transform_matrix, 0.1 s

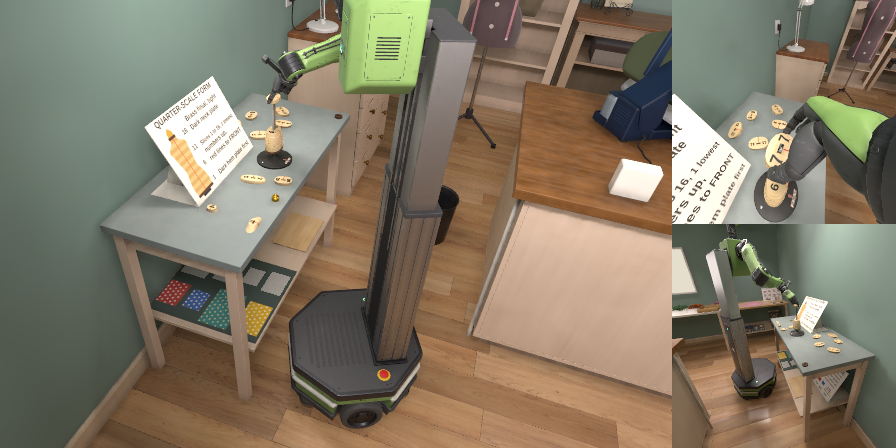R 278 -456 1042, 42 -21 -88, -44 -90 1, 40, tips 15 8 124, 15 81 125, 6 45 63, -11 43 56. Base. Camera 342 1166 1811, -15 -76 -64, -99 14 6
matrix: 0.792 -0.439 0.423 0.278 -0.385 -0.898 -0.212 -0.456 0.473 0.005 -0.881 1.042; gripper: 0.040; thumb: 0.015 0.008 0.124; index: 0.015 0.081 0.125; middle: 0.006 0.045 0.063; ring: -0.011 0.043 0.056
base: 0.000 0.000 0.000

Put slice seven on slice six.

matrix: 0.792 -0.440 0.422 0.278 -0.385 -0.898 -0.215 -0.456 0.474 0.008 -0.881 1.023; gripper: 0.025; thumb: 0.016 0.021 0.124; index: 0.016 0.070 0.124; middle: 0.006 0.045 0.062
